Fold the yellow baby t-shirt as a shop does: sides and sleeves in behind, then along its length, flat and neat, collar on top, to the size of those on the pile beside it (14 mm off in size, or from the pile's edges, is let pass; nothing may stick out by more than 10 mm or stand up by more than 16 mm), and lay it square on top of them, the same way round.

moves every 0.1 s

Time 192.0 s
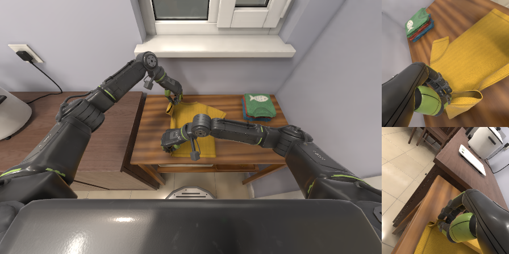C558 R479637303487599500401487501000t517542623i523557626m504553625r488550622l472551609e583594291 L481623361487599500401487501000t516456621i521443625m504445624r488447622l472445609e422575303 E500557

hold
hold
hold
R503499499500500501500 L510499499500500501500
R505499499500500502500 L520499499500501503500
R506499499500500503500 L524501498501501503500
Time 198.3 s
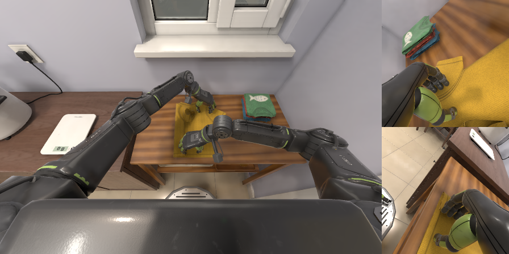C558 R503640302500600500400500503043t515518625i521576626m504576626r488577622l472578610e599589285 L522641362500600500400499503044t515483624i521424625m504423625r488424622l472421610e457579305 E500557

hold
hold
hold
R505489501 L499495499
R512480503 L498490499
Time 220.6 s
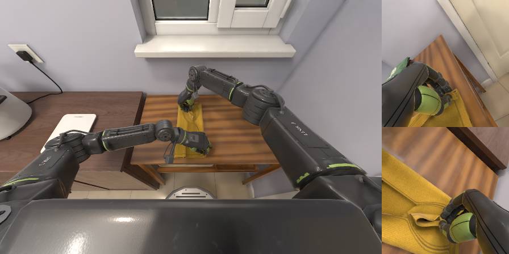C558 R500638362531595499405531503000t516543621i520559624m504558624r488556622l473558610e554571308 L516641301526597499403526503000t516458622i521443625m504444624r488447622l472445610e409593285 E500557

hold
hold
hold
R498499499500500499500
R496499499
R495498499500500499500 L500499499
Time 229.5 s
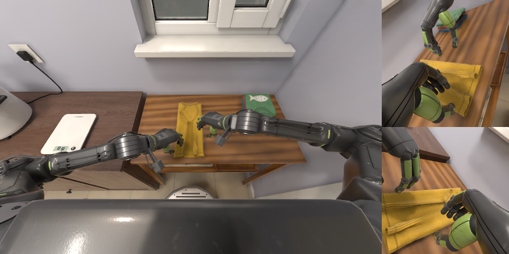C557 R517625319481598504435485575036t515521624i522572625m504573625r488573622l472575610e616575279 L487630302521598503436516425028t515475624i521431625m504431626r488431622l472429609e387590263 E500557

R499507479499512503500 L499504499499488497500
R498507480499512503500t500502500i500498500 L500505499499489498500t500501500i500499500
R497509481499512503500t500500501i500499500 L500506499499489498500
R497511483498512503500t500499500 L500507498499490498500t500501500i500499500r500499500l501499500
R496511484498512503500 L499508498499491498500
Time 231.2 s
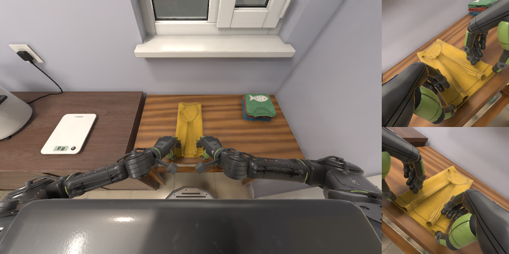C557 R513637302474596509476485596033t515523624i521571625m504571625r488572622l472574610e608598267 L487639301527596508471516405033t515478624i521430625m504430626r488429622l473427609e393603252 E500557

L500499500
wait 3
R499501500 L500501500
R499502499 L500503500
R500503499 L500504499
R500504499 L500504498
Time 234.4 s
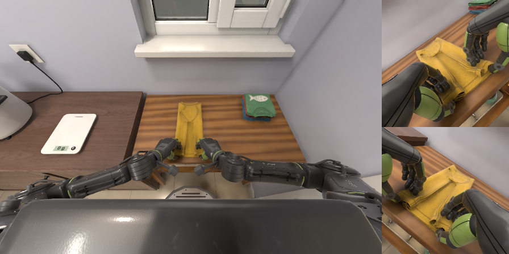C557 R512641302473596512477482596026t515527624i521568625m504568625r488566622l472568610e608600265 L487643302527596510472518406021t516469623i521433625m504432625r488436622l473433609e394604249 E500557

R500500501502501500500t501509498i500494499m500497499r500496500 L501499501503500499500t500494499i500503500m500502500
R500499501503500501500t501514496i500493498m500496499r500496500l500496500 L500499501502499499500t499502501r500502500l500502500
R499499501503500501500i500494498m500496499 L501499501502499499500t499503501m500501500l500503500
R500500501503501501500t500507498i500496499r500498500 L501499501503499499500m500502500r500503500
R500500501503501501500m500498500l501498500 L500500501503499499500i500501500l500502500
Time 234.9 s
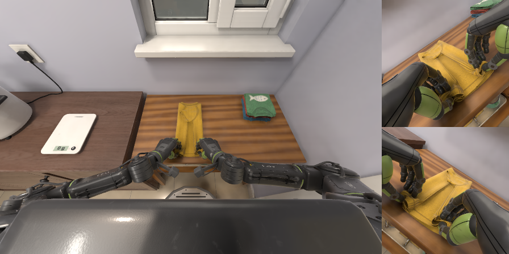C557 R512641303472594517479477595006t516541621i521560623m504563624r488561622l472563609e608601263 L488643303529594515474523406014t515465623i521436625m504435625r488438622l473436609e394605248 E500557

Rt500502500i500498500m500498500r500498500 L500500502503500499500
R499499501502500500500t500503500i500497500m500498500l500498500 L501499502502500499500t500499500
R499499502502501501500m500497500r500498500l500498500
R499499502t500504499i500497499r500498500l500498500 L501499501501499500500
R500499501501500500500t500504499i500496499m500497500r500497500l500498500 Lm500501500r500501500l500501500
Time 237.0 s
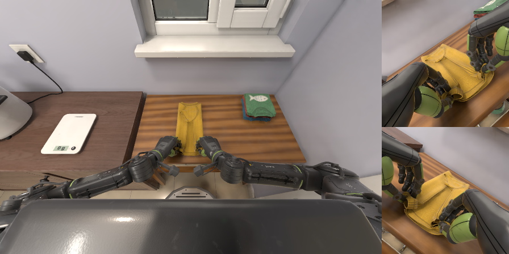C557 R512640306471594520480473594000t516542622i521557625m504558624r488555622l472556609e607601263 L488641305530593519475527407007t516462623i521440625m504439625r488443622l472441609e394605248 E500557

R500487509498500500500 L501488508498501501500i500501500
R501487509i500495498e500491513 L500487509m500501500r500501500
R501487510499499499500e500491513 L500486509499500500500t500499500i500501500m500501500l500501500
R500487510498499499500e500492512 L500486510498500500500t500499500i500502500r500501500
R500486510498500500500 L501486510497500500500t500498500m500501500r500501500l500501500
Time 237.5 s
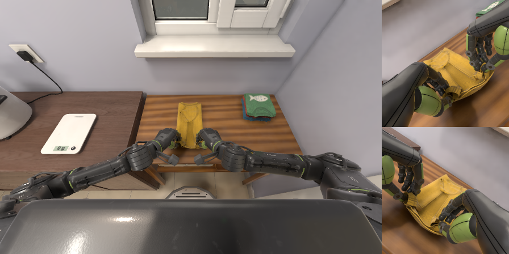C557 R512633311472595517479477595000t516542622i521556624m504558624r488554622l472556609e607597269 L488634311529594515474523406004t516460623i521442625m504440625r488444622l472442609e395603255 E500557

R500485511497501500500 L501485511497500500500m500502500r500501500l500501500
R500484512497501500500 L500484512498500500500i500502499r500501500l500502500
R500484513497500500500 L500485513497499501500t500498499r500502500
R501485514497500500500 L500485513497499501500t500497499m500502499
R501486515497501500500 L501485514497500500500
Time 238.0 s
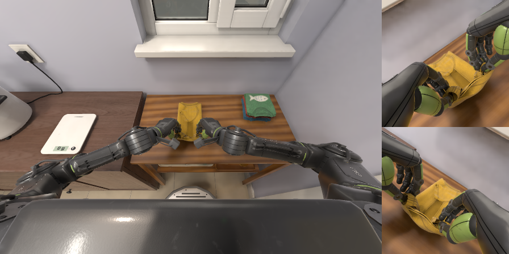C557 R512625318472595511480483596000t516542622i521556624m504558624r488554622l472556609e606593276 L488626318528595510474518405002t516460623i521442624m504442625r488446622l472444609e396600264 E500557

R501486515497501500500 L501486514497500500500
R500487515497500500500 L500487515497499500500i500502500
R500488516497500500500 L500488516497499500500
R501488518497501500500e497488513 L500488517496500500500
R501489518496501500500e497487513 L500489518496500500500
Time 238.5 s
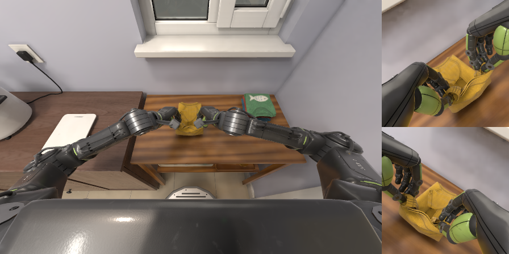C557 R512619327472596505481489597000t516542622i521556624m504558624r488554622l472556609e605587282 L488620327528596504475511404002t516460623i521443625m504443625r488447622l472444609e399597272 E500557

R500491514497501501500 L500491514497499499500m500501500
R500495506 L500495506
R500498500500500500500 L500498500500500500500
Ll500501500
hold
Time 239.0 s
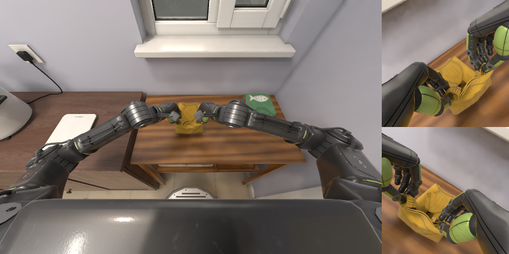C557 R512617330472596504481491598000t516542622i521556624m504558624r488554622l472556609e604585284 L488619329528596502476509403002t516460623i521443625m504443625r488447622l472445609e400595275 E500557

hold
hold
R501500499
hold
R500500499
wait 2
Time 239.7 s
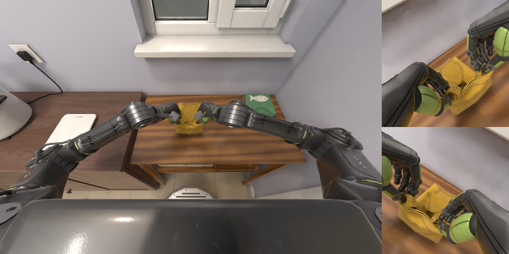C557 R512618330472596503481491598000t516542622i521556624m504558624r488554622l472556609e604586284 L488619329528596502476509403002t516460623i521443625m504443625r488447622l472445609e400595275 E500557

R500495508498500500500 L500496508498500500500
R501493517496500500500 L500493517496500500500e505491515
R501494521496501500500 L500493521496499500500
R501496520496501501500 L500496520496499500500
R501498520496500501500 L500498520496500500500
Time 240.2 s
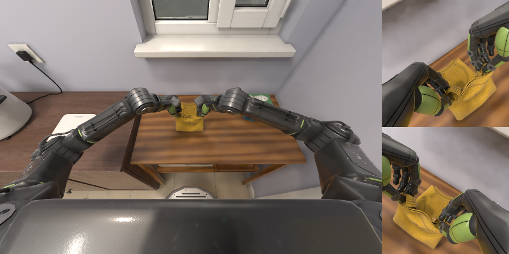C558 R513616339471596497482498598000t516542622i521556624m504558624r488554622l472556609e602583288 L488617339528596495476502403002t516460623i521443625m504443625r488447622l472445609e403592281 E500557

R501500520496500500500 L500500520496500500500
R500502520497501500500 L501503519496499500500
R500503520497501500500 L500504520497499500500
R501505519497500500500 L500505519497500500500
R501506519497500500500 L500505519497500500500
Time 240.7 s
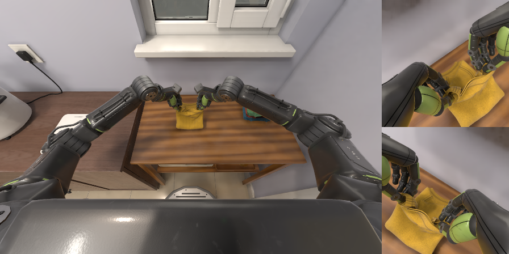C558 R513619350471595490482505598000t516542622i521556624m504558624r488554622l472556609e598581292 L489619350528595488477495403002t516460623i521443625m504443625r488447622l472445609e408591287 E500557

R501506518497501500500 L501506517497500500500
R501506516498501500500e492496507 L500506516498499500500
R501507515498500500500 L500507515498499500500
R501508514498500500500 L500509514498500500500
R500509513498500501500 L500510514498500500500
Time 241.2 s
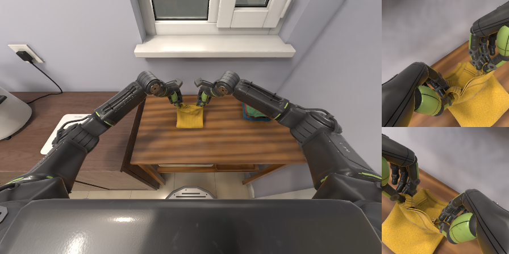C558 R513623359471595485483510598000t516542622i521556624m504558624r488554622l472556609e593580295 L489625359528595483477490403002t516460623i521443625m504443625r488447622l472445609e414590291 E500557

R500510513498500501500 L500509513498500500500
R501511512498501500500 L500509512
R501510511 L500510511498499499500
R501510510499500500500 L500511510
R500510509498500500500 L500510509499500500500
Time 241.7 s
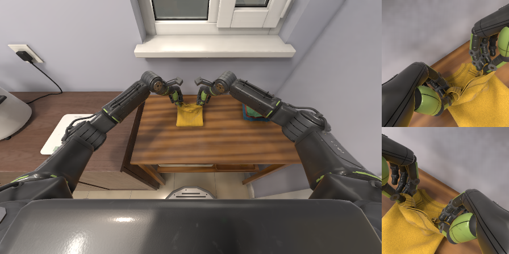C558 R513630366470594482483514598000t516542622i521556624m504558624r488554622l472556609e588582297 L489631366529594480478486403002t516460623i521443625m504443625r488447622l472445609e419590293 E500557

R500509508 L500510508499500501500
R500508507499500500500 L501508507499500500500
R501505504 L500505504
hold
hold
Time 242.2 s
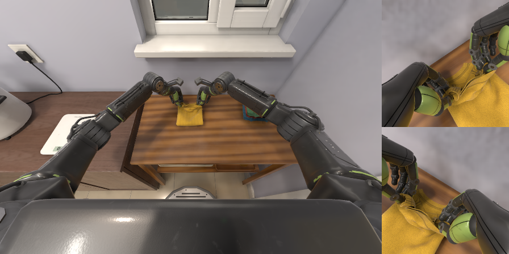C558 R514633369470593480483515597000t516542622i521556624m504558624r488554622l472556609e585582298 L489634368529593479477485404002t516460623i521443625m504443625r488447622l472445609e422590294 E500557

R500499498
hold
hold
R500498499
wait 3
R500499501499500500500 L500499500499500500500
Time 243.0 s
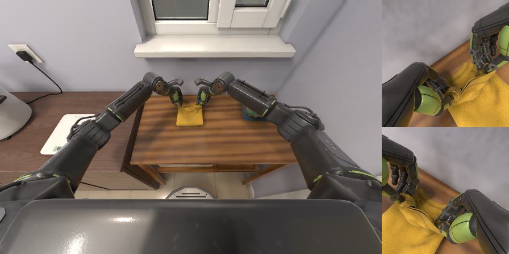C558 R513633369470593480483515597000t516542622i521556624m504558624r488554622l472556609e585582298 L489634368529593479478485404002t516460623i521443625m504443625r488447622l472445609e422590294 E500557

R500501502498500500500 L500501502498500500500
R500502502498500500500 L500502504498500500500
R500502502498500500500 L500502504497500501500
R501502503497501499500 L500502504497500501500
R500502503497501499500 L500502504497500500500
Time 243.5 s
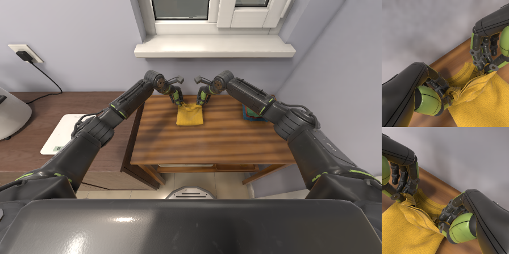C558 R514634370471593476484520597000t516542622i521556624m504558624r488554622l472556609e582582299 L489636370528593474478480405002t516460623i521443625m504443625r488447622l472445609e425589297 E500557

R500503503497500500500 L500502505498499500500
R501502503498500500500 L500502504498500500500
R501501503498500500500 L500502503498500501500
R500501502 L500501503498500501500
R500500500499500500500 L500500501
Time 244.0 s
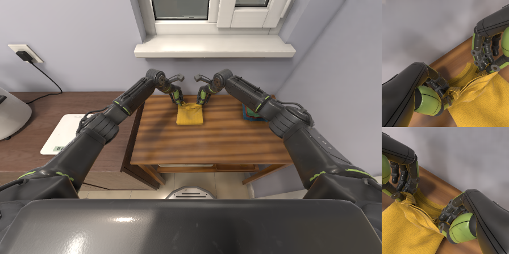C558 R514636372471591472483524596000t516542622i521556624m504558624r488554622l472556609e578581301 L489637373527591470478476406002t516460623i521443625m504443625r488447622l472445609e430587299 E500557

hold
hold
hold
hold
hold
R500499501502501500500 L500498500502499500500
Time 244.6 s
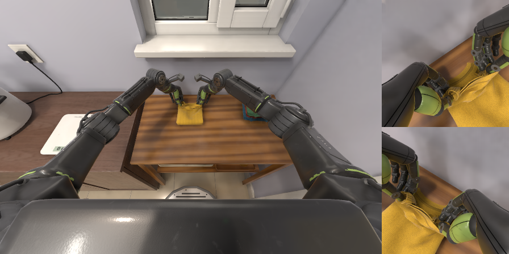C558 R514636372471591472484525596000t516542622i521556624m504558624r488554622l472556609e578581301 L489637373527591470478475406002t516460623i521443625m504443625r488447622l472445609e430587299 E500557

R500498502504501500500 L500498501504498499500t500498500
R501498502506502500500t500503499i500498499m500499500r500502500l500502500 L499498502506498499500t499500500i500501500m500499500r500498500l500498501
R501498502507502500500t499494502i500504501m500504501r499508500l500507500 L499498503507498499500t499506500i500496500m500496500r500493500l500492501
R500498502507502501500t499487502i500509501m500508501r500508499l500511500 L500498503507497499500t499512501i500492501m500492501r500492499l500488500
R500498502507503501500t499487502r500509500 L500498503507497499500t500509501i500494500m500495500r500492500l501493500
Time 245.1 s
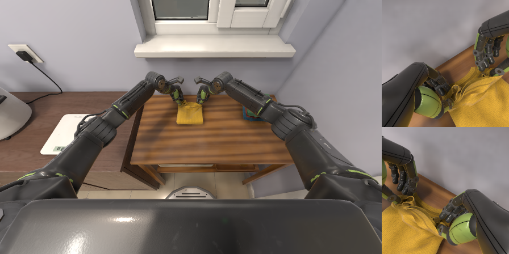C558 R514635375469594482487514598010t515536623i521560625m504562625r487560621l472562609e581583299 L489637375530594481482486403012t515466624i521439625m504439625r488441621l472438610e427589297 E500557

R501498503507503500500t500487501i500510500m500509500r500510500l500509500 L500498503507498499500t500511501i500491500m500491500r500490500l501491500e494502497
R500497503507502500500t500494500i500505500m500504500r500507500 L500498502507498499500t500505500i500496500m500496500r500493500l500495500
R500498502506502501500t500493500i500507500m500506500r500508500l500508500 L499498502506498499500t500508500i500492500m500492500r500491500l500491500
R500498501505501501500t500495500m500504500 L500498501505498500500i500495500
Re501499500 L500498500503499500500
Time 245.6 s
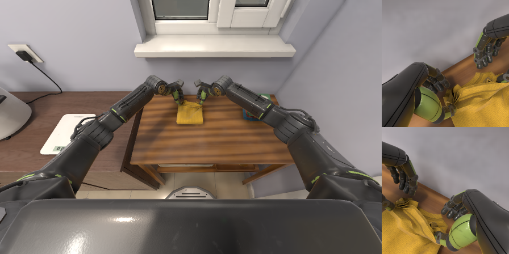C558 R514635377468595495491502600036t515522624i521573625m504572625r488573622l472575609e583585298 L489636378532595494486498401036t515478624i521428625m504427625r488427621l472425610e424591295 E500557

L501499499
hold
hold
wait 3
R500499502501501500500t500503500i500497500m500497500r500497500l500497500 L500496499
R501498504502501500500t500504500i500499500m500499500r500494500l500494500 L499493499501499500500
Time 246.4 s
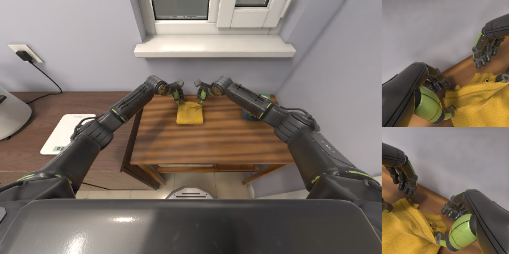C558 R514635378468595496492501600034t515522624i521572625m504571625r488572622l472574609e583584298 L489635378532595494486499401037t515479624i521427625m504427625r488427621l472424610e424591294 E500557

R501498505502501500500t501508499i500496500m500498500 L499491499502499500500
R501498505502500500500t500504500i500495500m500495500r500495500l501495500 L499491498502500500500
R500497505502500500500t500503500r500495500l501495500 L499491498502500499500
R500497504502501500500t499507501i500495500m500494500r500495500l500495500 L499491498502499499500
R500498504t500503500i500495500m500495500r500495500l500495500 L499491497502499500500
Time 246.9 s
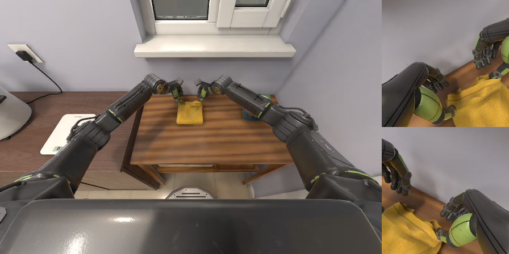C558 R515634381468595500493498600019t515531624i521565625m504565625r488563622l472565609e582584298 L488631377533595498487503401037t515479624i521427625m504427625r488427621l472424610e422591294 E500557

R501498504502501500500t500503500i500495500m500495500r500496500l500496500 L499491497502500500500
R501493504i500497500m500498500r500496500l500496500 L499491496502500500500
R501489502502500501500t500505499i500499499m500500499r500497500 L498491495502500500500
R501486501503500501500t500502500i500498500m500498500r500501500l500500499 L498492494503500500500
R502487500503501500500t500499500i500500501m500499500r500503500l500503500 L498492493
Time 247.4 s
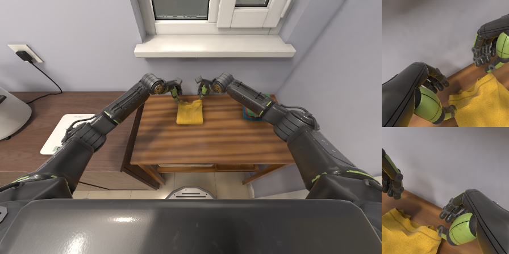C558 R515630383467594504493494600012t515534624i521561625m504561625r488560622l472561609e582583298 L487627375533594502487507401037t515479624i521427625m504427625r488427621l472424610e419591292 E500557

R502488494i500500501 L497492492502500499500
R502489486502500500500t500497500i500502500m500502500r500503500l500504500 L497493492502501499500
R502489482502499500500 L498494491502501500500
R502490482502499500500t500497500i500503499m500504500r500503500l500503500 L498494491502500500500
R502490483502499500500i500503500e514498494 L498495492
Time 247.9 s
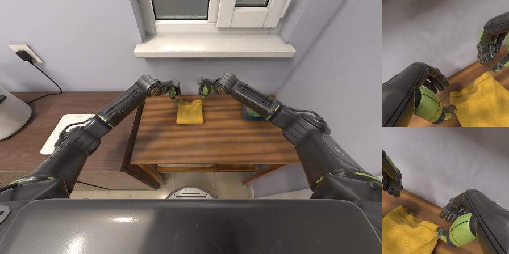C558 R516625377467594507493490599017t515531624i521563625m504563625r488564622l472566609e589584296 L486624372533594505487510401037t515479624i521427625m504427625r488427621l472424610e414592289 E500557

R502491484501499500500i500502500 L498496493501500500500
R502493490501499500500 L498497495
R500497496
hold
hold
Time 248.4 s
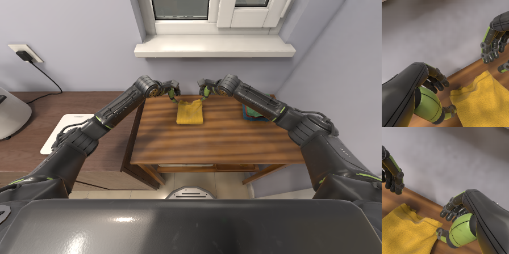C558 R517622373467594508492489599021t515529624i521565625m504565625r488565622l472567609e592583294 L485623370533594506487511401037t515479624i521427625m504427625r488427621l472424610e413592288 E500557

R500499493 L501499494501500500500
R499499487501500500500t500499500i500501500r500501500l500501500 L501499488502500500500i500501500m500501500r500501500l500501500
R499499483502501500500 L500499484503499500500
R499500482503501500500t500498500i500501500m500501500r500501500l500501500 L500500484503499500500t500498500i499500500m500499500
R499501482503501500500r500501500 L500501484502499500500t500499500i500501500m500501500
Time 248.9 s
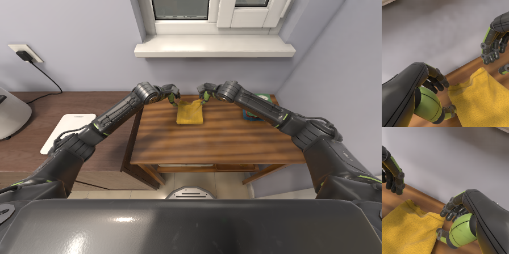C558 R516623366467594512493485599023t515528624i521566625m504566625r488566622l472568609e595585291 L486624364533594510488515402036t515478624i521428625m504427625r488427621l472425610e410595285 E500557

R499501482503501500500i500501500m500502500r500501500l500501500 L501501484503499501500t500499500i501500500m500500501r500501500l500501500
R498501481503502500500m500501500r500501500 L501502483503498501500t500495499i500503500m500502500
R498502481503502499500t500499500i500501500m500501500r500501500l500502500 L500503482503498500500t500499500i500501500m500501500r500501500l500501500
R499503482503501499500 L500503483503499500500t500495499i500502499m500502499e494505489
R498503482503501500500t500498500i500501500m500501500r500501500 L501503484503499500500t500501500i500501500m500501500r500501500l500501500e495504490
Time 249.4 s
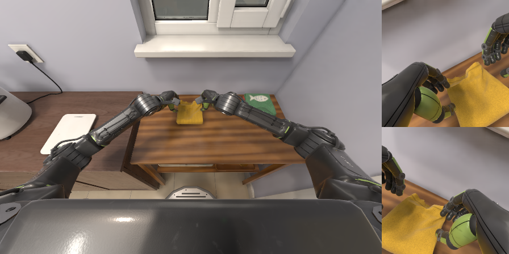C558 R516624358469593518496480598025t515527624i521567625m504567625r487567622l472570609e598590286 L486625356533593516490520402031t515475624i521430625m504429625r488428621l472426610e407599278 E500557

R498504483503501500500r500501500 L501504485503499501500m500501500
R499504484503501499500i500501500m500501500r500501500l500501500 L501505486503499501500i500498500m500499500r500501500l500501500
R499505486503501499500 L501505487504498500500t500496500i500501500m500501500
R498506487503501499500e501506494 L501506488t500501500i500499500m500500501r500501500l500501500
R498507488503501500500e501506494 L501508489503499500500t500497500i500502500m500501500
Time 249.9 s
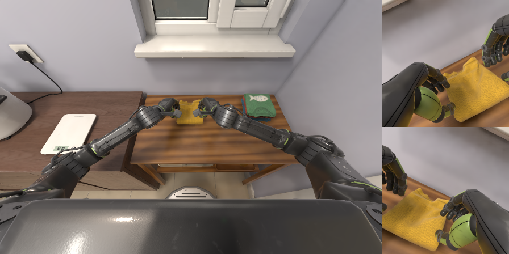C557 R515627349470592525498474596028t515525624i521568625m504568625r487569622l472571609e599594281 L486629349532592523493526404030t515475624i521430625m504429626r488430621l472428610e406603272 E500557

R499510489503501500500e500508492 L501510490503499501500t500501500i500499500r500501500l500501500
R499512490503501499500 L501512491503499501500t500496500i500502500m500502499
R498512492 L501512492t500501500i500499500m500501500l500501500
R498512493502500500500 L501512493502500500500t500497500i500502500m500501500
R499510494502501500500 L501510495502500500500t500502500i500501500
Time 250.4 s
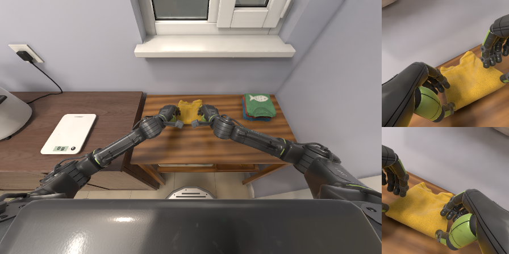C557 R514634345471591529499470595028t515525624i521568625m504568625r487569622l472571609e599599277 L487635345531591527494531405026t515473624i521431625m504431625r488431621l472429610e406607266 E500557

R500506496
R500501499501500500500
L500499499
R500499499
hold
R500495501499500500500 L501495501
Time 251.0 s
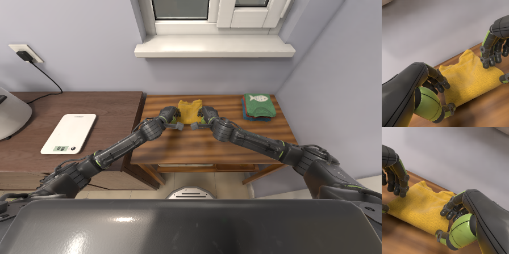C557 R514635345471591530500468595028t515525624i521568625m504568625r487569622l472571609e598600276 L487636345531591528494531405028t515475624i521432625m504431625r488431621l472429610e406607265 E500557

R499490504498499500500 L501491504498500500500
R499487506497499500500 L502488506497501500500
R499487507497499499500 L502488507497501501500
R499488508497499499500 L502488508497501501500
R500488509496499500500 L502490509497501501500
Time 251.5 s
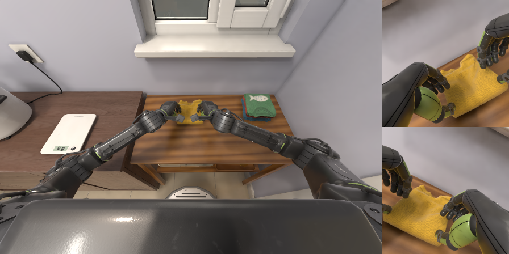C557 R514630348471592525498473596028t515525624i521568625m504568625r487569622l472571609e598596280 L488632348530592524493527404028t515475624i521432625m504431625r488431621l472429610e408605271 E500557

R500491510496499500500 L502493510496501500500
R499494511496499500500e497490512 L502495511496501500500i500499500r500501500l500501500
R499496514496499500500e496490512 L502496514496501500500t500496500i500502500m500501500
R500497517497499499500l500499500e494491512 L502498516496501501500t500501500i500499500m500499500
R500497519497499499500t501504500i500498500m500499500 L502498518497501501500t500496500i500502500m500501500
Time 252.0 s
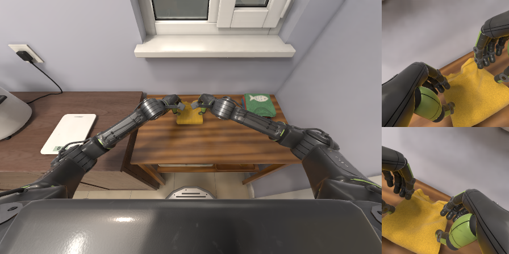C557 R513627356472594517496481598028t515525624i521568625m504568625r487569622l472571609e596591287 L489629355529594515490519402026t515473624i521432625m504432625r488432621l472430610e411601279 E500557

R500497520496499500500t500499500i499500500m499500500r500499500 L502498519497501500500t500501500i500499500m500499500e508490517
R500496520496499500500t501504500i500498500m500499500 L502497519497501500500t500496500i500502500m500501500
R501497519496499500500t500499500i500499500 L502497519496501501500t500501500i500499500m500499500r500501500l501501500
R500498516496499500500t500504500i500497500 L502498517496501501500t500497500i500502500m500501500
R500498514497499499500t500499500i500501500 L501498514497501500500t500502500i500500501m500502500
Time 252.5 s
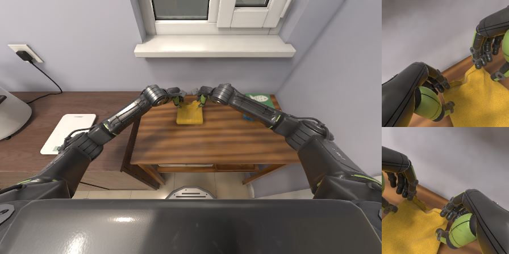C558 R513626365472595509494488599024t515528624i521566625m504567625r487568622l472570609e591587292 L490629365528596508488512401025t515472624i521433625m504431625r488432621l472430610e416596287 E500557

R500499510498499499500 L501499510497501500500m500502500
R500502507498500500500 L501500508
R500507505499500500500 L501505505499500500500i500500499
R500512504 L500510504499500500500
R500516503500500500500 L500514503
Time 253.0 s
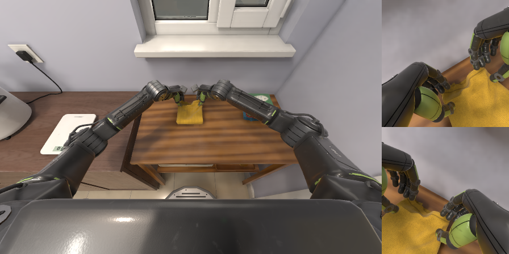C558 R513630371472596505492492599025t515527624i521567625m504567625r487568622l472570609e588586294 L490632370528596504487507401025t515473624i521433625m504433625r488433621l473431610e419595290 E500557

R500517502499500500500 L501515503
R500517500 L500515501
R500514499e496503500 L500513500500501500500
R500508499 L500508499
R500501500
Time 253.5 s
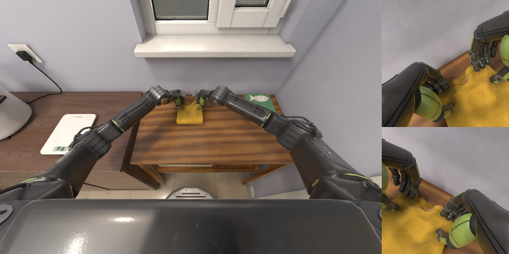C558 R513638371472596504492493599025t515527624i521567625m504567625r487568622l472570609e586589294 L491639371528596503486507401025t515473624i521433625m504433625r488433621l473431610e421597289 E500557

hold
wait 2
R500500499 L500500499
R500501499 L500502499
R500502499 L500502499
R500502499 L500502499
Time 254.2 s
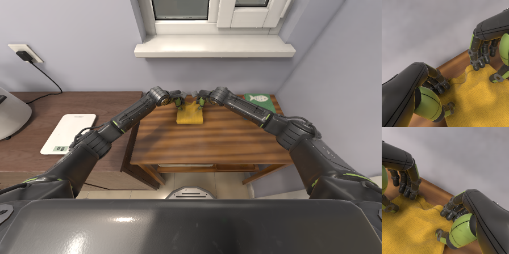C558 R513639372472596504492493599025t515527624i521567625m504567625r487568622l472570609e586589294 L490640371528596503486507401025t515473624i521433625m504433625r488433621l473431610e421597289 E500557

hold
hold
hold
R500492498 L500492499
R500485498 L500485499t500501501
